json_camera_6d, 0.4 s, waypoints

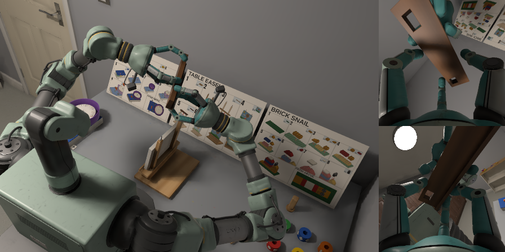R -46 -91 934, -86 -48 -17, -38 38 84, 40, tips 0 -39 147, 12 19 141, -12 18 141. L -36 -160 946, 92 35 18, -32 42 85, 82, tips 0 49 147, 42 -25 146, -42 -24 146. Camera 1129, 7 -71 -70
{"right": {"position": [-0.046, -0.091, 0.934], "rotation": [0.345, -0.787, 0.511, -0.378, 0.382, 0.844], "gripper": 0.040, "thumb": [0.000, -0.039, 0.147], "index": [0.012, 0.019, 0.141], "middle": [-0.012, 0.018, 0.141]}, "left": {"position": [-0.036, -0.160, 0.946], "rotation": [-0.217, 0.838, -0.501, -0.323, 0.423, 0.846], "gripper": 0.082, "thumb": [0.000, 0.049, 0.147], "index": [0.042, -0.025, 0.146], "middle": [-0.042, -0.024, 0.146]}}

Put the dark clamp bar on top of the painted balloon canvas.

{"right": {"position": [-0.047, -0.091, 0.934], "rotation": [0.344, -0.787, 0.512, -0.367, 0.390, 0.845], "gripper": 0.025, "thumb": [0.000, -0.013, 0.139], "index": [0.009, 0.003, 0.137], "middle": [-0.007, 0.004, 0.136]}, "left": {"position": [-0.036, -0.160, 0.945], "rotation": [-0.221, 0.836, -0.502, -0.322, 0.424, 0.847], "gripper": 0.073, "thumb": [0.000, 0.041, 0.147], "index": [0.035, -0.021, 0.146], "middle": [-0.035, -0.020, 0.146]}}
